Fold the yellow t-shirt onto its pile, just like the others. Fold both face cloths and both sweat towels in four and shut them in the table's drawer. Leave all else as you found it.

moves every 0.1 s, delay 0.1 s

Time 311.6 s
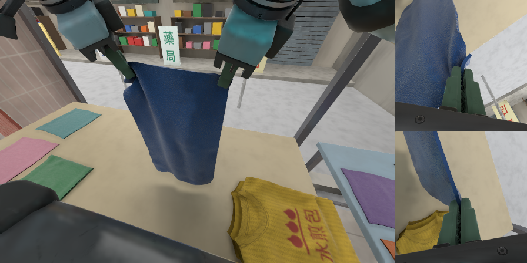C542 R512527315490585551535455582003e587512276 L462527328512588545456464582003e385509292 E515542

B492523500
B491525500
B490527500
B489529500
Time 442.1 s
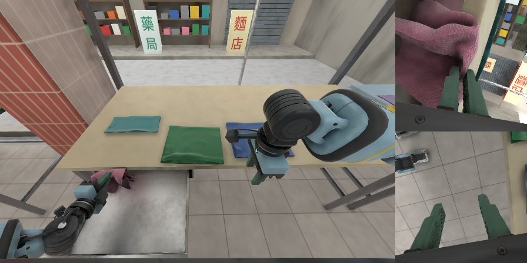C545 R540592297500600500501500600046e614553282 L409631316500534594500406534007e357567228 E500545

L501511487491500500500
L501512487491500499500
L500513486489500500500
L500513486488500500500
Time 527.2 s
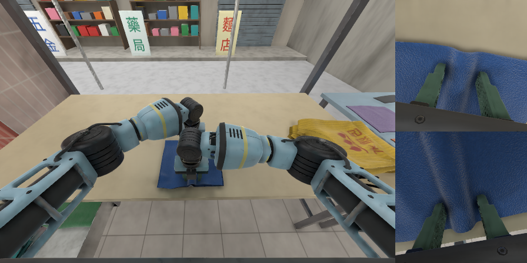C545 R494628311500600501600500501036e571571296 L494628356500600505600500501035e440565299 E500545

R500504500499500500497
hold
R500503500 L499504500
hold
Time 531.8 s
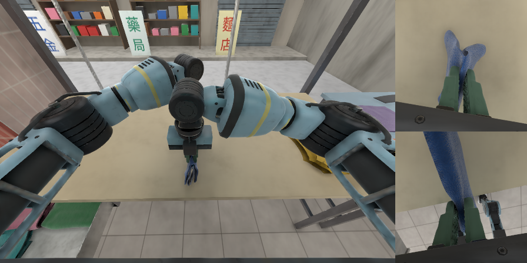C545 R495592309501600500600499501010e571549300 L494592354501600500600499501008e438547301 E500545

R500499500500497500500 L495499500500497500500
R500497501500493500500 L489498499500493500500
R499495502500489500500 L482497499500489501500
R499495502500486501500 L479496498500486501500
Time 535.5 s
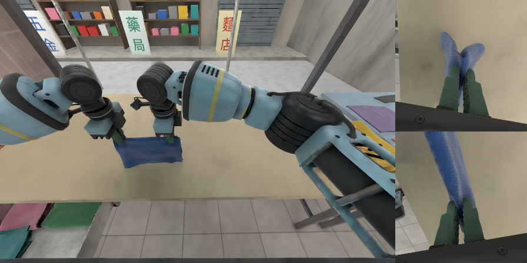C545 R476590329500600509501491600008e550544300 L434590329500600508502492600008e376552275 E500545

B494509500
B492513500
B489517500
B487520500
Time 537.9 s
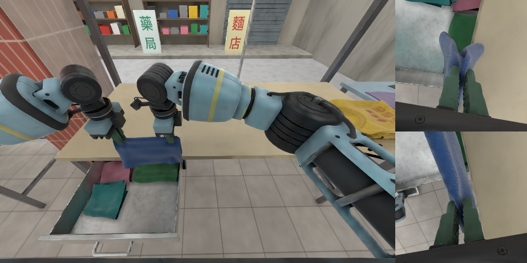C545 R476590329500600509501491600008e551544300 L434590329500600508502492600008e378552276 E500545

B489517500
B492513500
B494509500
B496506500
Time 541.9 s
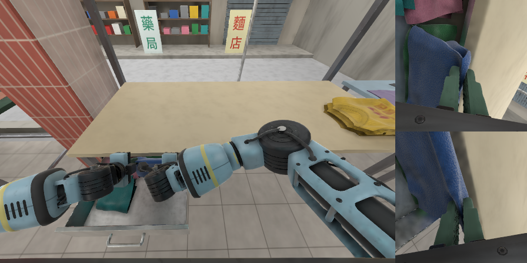C545 R476624329500567574501426567008e548561298 L434624330501567574500426567007e366571254 E500545

R500501499 L500501499
R500504497500500499500 L500504497
R500508494499500499500 L499508494499499500500
R500510492498500500500 L499510492e499500499
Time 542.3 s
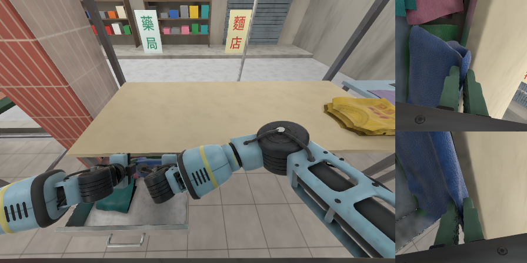C545 R476626327500568574500426568008e548562297 L434626329500568573500427568007e366572253 E500545

R500512491498501500500 L499512490499500501500
R501513490498501500500 L499511490498500501500
R500512489497500500500e498504498 L499512489497500500500
R500512489495500499500 L499512488495500500500
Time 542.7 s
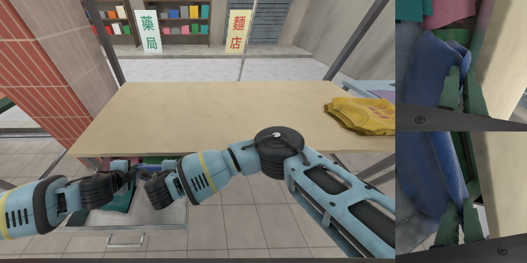C545 R476630323501570571501429570008e547564297 L433630325500570571500429570007e366572253 E500545

R500512488493500499500 L500513487493500500500
R500513487492500500500 L500513487492500500500
R501512487492500500500 L500512487491500500500
R501513487491500500500 L500513487491500500500
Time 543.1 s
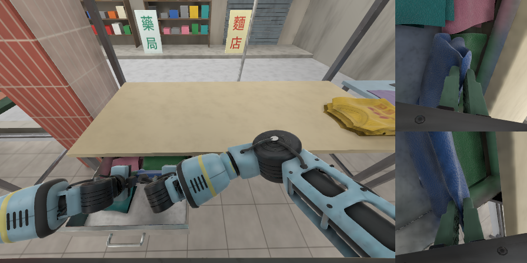C545 R475636318501577564500436577008e547567296 L433636319500577564500436577007e366573252 E500545

R500513488490500500500 L500513488490500500500
R500514489488500500500 L500514489488500500500
R500515489487500500500 L500514489487500500500
R500516489487500500500 L500515489486500500500
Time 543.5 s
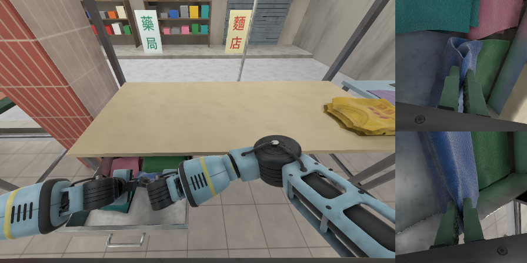C545 R476642313501586551500449586008e548570295 L433642314500586551500449586007e366573253 E500545

R500515489487500500500 L500515489487500500500
R501515490488500500500e503505499 L500515489488500500500
R501515490489500500500 L500515490488500500500
R500515490489500500500 L500514491489500500500
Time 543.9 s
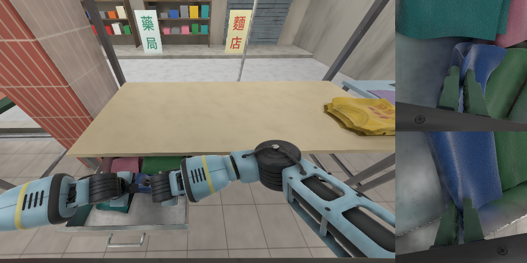C545 R476649308501595533500467595008e549574294 L433649309500595532500468595007e368574256 E500545

R500514490490500500500 L500514490490500500500
R500514490491500500500 L500514489490500500500
R500514489490500500500 L500514489490500500500
R500512488490500500500 L500512488490500500500
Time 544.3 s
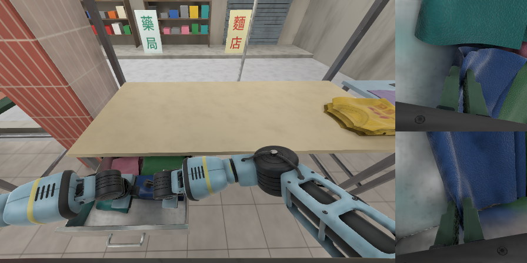C545 R475655303501598519500481598008e549578292 L433655305500598519500481598007e370576257 E500545

R501510489491500500500 L500510488491500500500
R500507491493500501500 L500507490493500500500
R500505493495500500500 L500504493495500500500
L500502497
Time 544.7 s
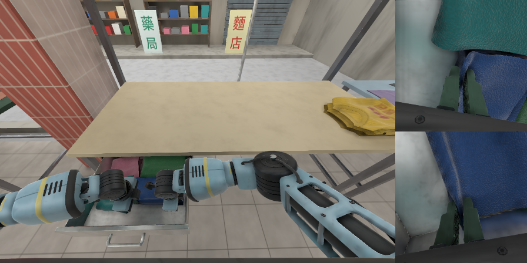C545 R475659299500600508500492600008e549581291 L433658300500600509500491600007e371577258 E500545

R500500499499500500500
hold
hold
R500500500499500500524 L500500500499500500525
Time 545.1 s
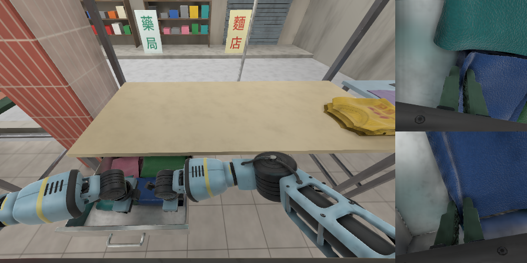C545 R475659299500600508500492600008e549581291 L433658300500600508500492600007e371577258 E500545

R500499500 L500499500
R501498500 L500498500
R501497500 L500497501e500495503
R500497500 L500497501
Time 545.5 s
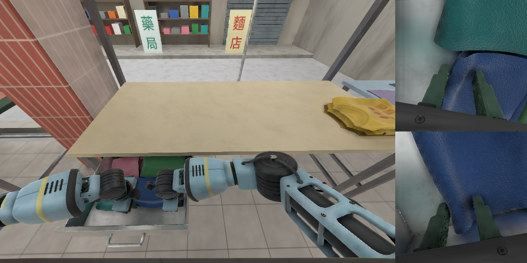C545 R476658299500600507500493600032e550581291 L433658300500600507500493600032e371577258 E500545

R499497500 L500497500499500500500
R499498500499500501500 L500498499
R500498500
hold
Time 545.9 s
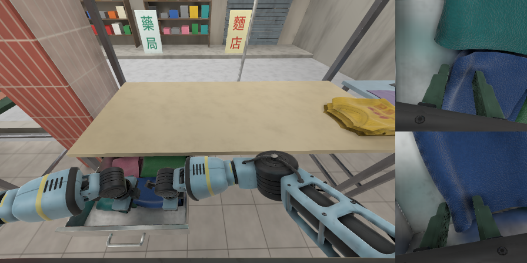C545 R476657299500600506501494600032e550581291 L433657300500600507500493600032e371576259 E500545

hold
hold
R500497500 L500497501
R500490501501500500500e501501495 L500490502501501500500e500499494
R500482503e502498488 L500482503e502494490
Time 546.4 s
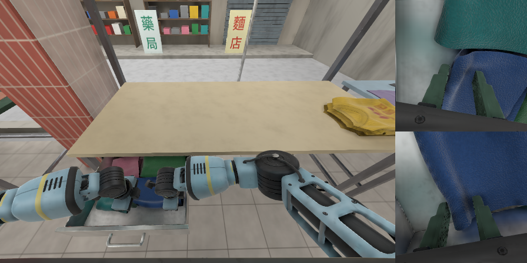C545 R476656299500600507501494600032e550581292 L433656301500600507501493600032e371576259 E500545

R500476503501500500500e502492485 L500475502501500500500e503487489
R501472502e501488486 L500471502e503484490
R501473501501500499500e501486487 L500473501e503483491
R501477501e499484487 L500477501501500500500e504483492
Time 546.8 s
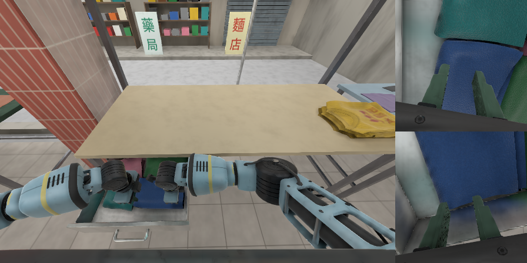C545 R476655306500600508501492600032e552588292 L433655307500600508501492600032e372582260 E500545

R500479500e498483486 L500479500e504482492
R500479500e498482485 L500479500e505481492
R500481499e497482484 L500481500e506482492
R500483499e497484482 L500482499e507484491
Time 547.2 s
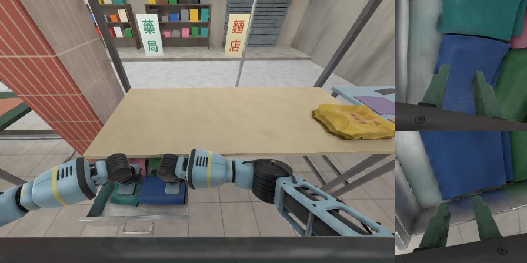C545 R476657315500600509501491600032e550591293 L433656317500600509501491600032e374584265 E500545

R500486497e495487479 L500486497499500500500e508487489
R500493495498500500500e493489475 L500493495498500500500e510490488
R500502495e494499480 L500502494498500500500e508499491
R500505496 L500505496
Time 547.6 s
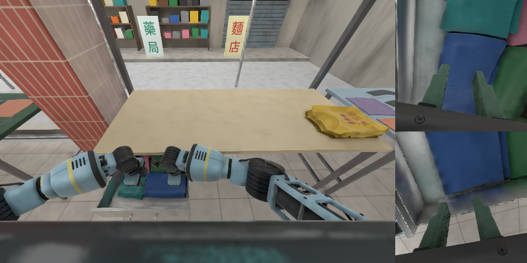C545 R476661325500600507501493600032e548595295 L433661326500600508501492600032e378588271 E500545

R500505497499500500500 L500504498499500500500
hold
hold
R505494500500502500500 L497497491500500500481
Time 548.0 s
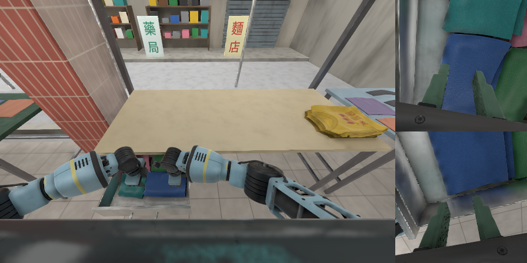C545 R476662323500600506501494600032e548596293 L433662325500600507501493600032e378589270 E500545

R511490500500503500500 L493495481
R518487499500504500500 L490494471
R524486498500506501500 L489494464501499500500
R530485498499507501500 L488496461502499500500
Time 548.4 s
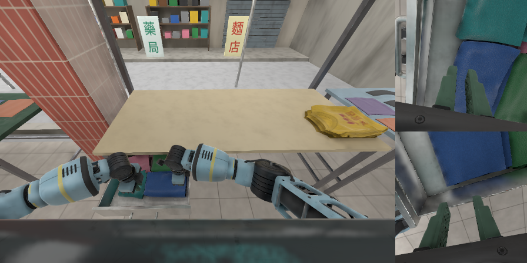C545 R482658323500600506506494600032e553596294 L430660315500600507501493600013e373586265 E500545

R534486498498508500500 L489499461503500500500
R538487498497509500500 L489502462504500500500
R541488497497509500500 L490504464505500500500
R543489497497509500500 L491504469506500500500
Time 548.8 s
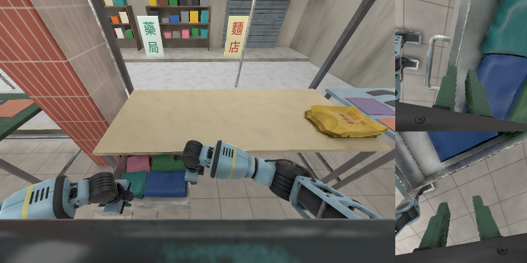C545 R499651322500600503520498598032e573596294 L425660296500599513500487599013e363579250 E500545

R543489497498510500500 L493505474506500500500
R543489496499510500500 L494508480507500500500
R543489496499510499500 L495512484508500500500
R542489496499511499500 L496514487508500500500
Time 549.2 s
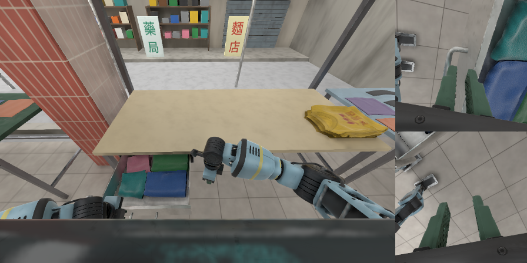C545 R518647320500600501534499594032e590595290 L422664287500597524500476597013e360576243 E500545

R541489496500511500500 L497515491509500500500
R540490495500510500500e536490486 L497514496510500500500
R538492495500509500500 L499513500512500500500
R536493497500508500500 L502511503514500501500
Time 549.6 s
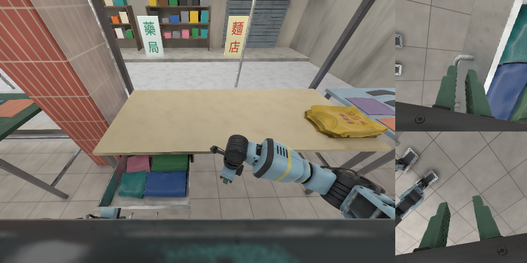C545 R536642318500600501549499587032e606592283 L421670284501592538500462592013e360578238 E500545

R534494496499508500500 L504510503515499500500
R532494496500508499500 L504509504516499500500
R532495496500507499500 L506508504517500500500
R532495497500507500500 L507506504517500500500
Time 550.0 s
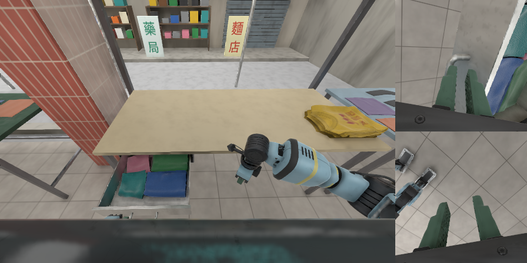C545 R550640316500600501558499581032e617588276 L423674286501581558500442581013e363585234 E500545

R532495497500508500500 L508504505517500501500
R531496497500508500500 L512502507517500501500
R529497497500508500500 L514501509516500500500e513521497
R524498497500507500500 L512500508513500500500
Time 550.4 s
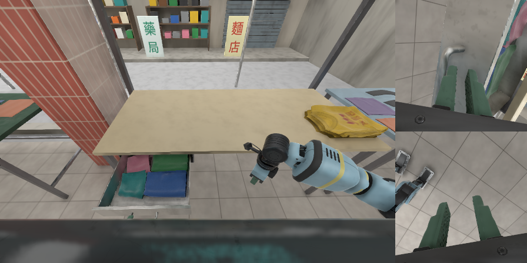C545 R562638315500600501567500575032e624584270 L427676288501567575500425567013e366592231 E500545

R517498498500505500500 L510500507509500500500
R509498500 L506500504505500500500
R503500500
hold
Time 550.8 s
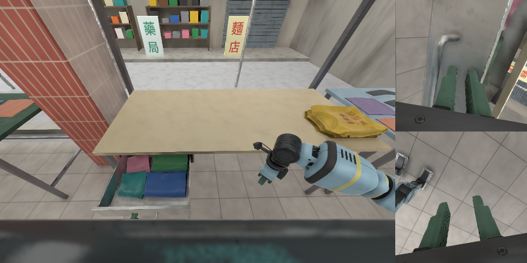C545 R569638314500600501571500570032e629581265 L431676290501557582500418557013e371598230 E500545

hold
L500500503
L500501506
L500502507
L500502507
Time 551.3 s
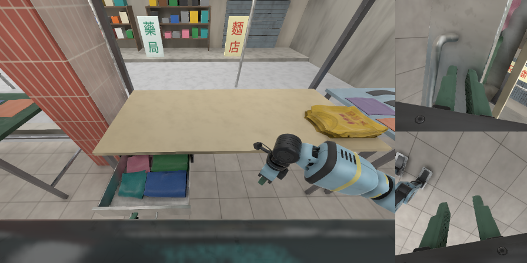C545 R569638314500600501571500570032e629581265 L431676291501557582500418557013e371598230 E500545

L499501506
L499501506
L499501506
L499501507
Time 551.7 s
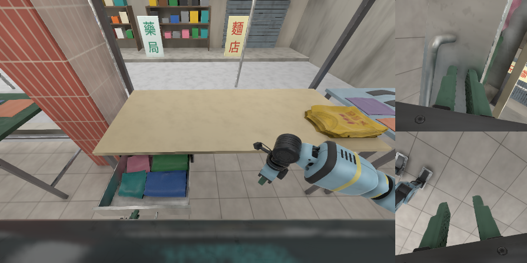C545 R568638314500600501571500570032e629581265 L431676294501557582500418557013e371598232 E500545

L500501508
L500501509
L500501511
L500500512
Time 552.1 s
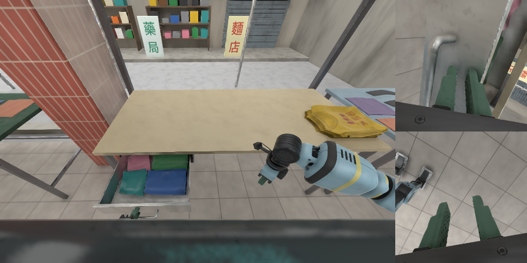C545 R569638314500600501571500570032e629581265 L431677297501557582500418557013e372599233 E500545

L500500514
L500500516
L500500519
L500500520
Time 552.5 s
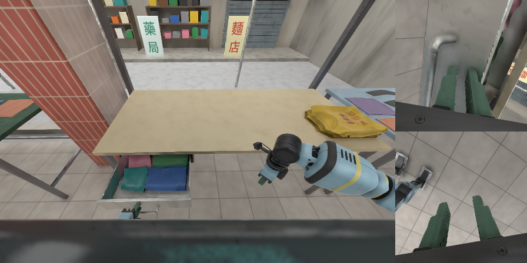C545 R569638314500600501571500570032e629581265 L431677302501557582500418557013e372599235 E500545

L500500521
L500500521
L500500522
L500500523
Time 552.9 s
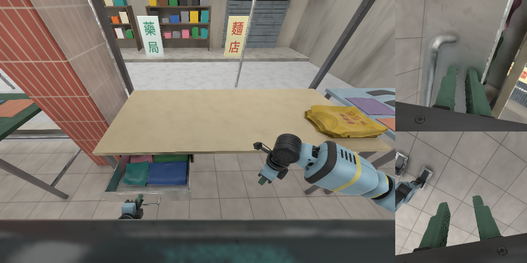C545 R569638314500600501571500570032e629581265 L431677312501557582500418557013e374601240 E500545

L500500523e504501514
L500500523
L500500524
L500500523
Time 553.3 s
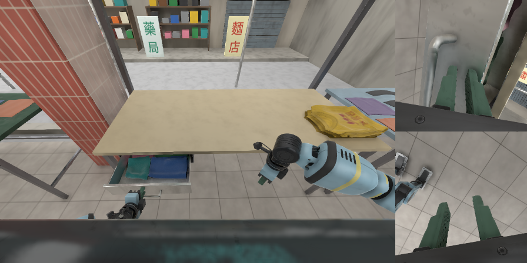C545 R569638314500600501571499570032e629581265 L431677321501557582500418557013e375601244 E500545

L500500523
L500500523
L500500523
L500501522
